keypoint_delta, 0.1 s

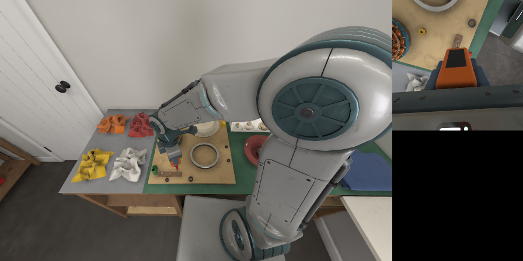R -92 527 296, 0 100 0, 40 0 -92, 42. Base. Camera 717, 0 77 64, 100 0 0

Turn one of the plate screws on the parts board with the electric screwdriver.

R500497500504500491496500509 B500500500
